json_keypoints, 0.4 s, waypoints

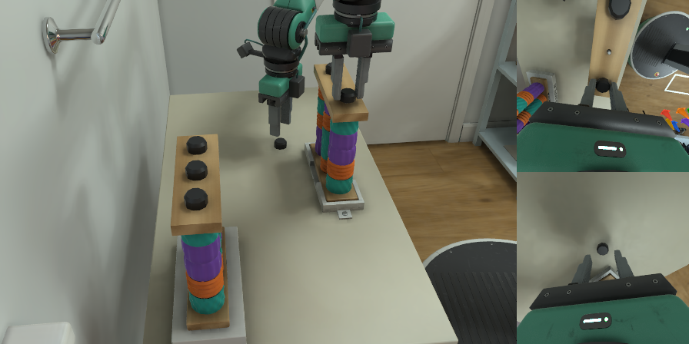R 642 -48 56, 0 0 -100, -42 -91 0, 44. L 533 121 222, 0 0 -100, -99 -12 0, 27. Base. Camera 645 881 616, 4 -80 -59, -100 -4 -2
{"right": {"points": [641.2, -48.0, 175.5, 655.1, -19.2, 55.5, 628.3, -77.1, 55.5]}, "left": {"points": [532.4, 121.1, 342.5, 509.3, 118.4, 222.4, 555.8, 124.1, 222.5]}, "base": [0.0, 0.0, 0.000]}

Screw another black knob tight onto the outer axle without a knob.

{"right": {"points": [642.1, -48.1, 175.3, 655.6, -19.8, 55.2, 628.1, -77.3, 55.4]}, "left": {"points": [532.3, 120.5, 338.0, 522.6, 122.6, 218.0, 542.1, 118.4, 218.0]}, "base": [-0.5, 0.2, 0.000]}
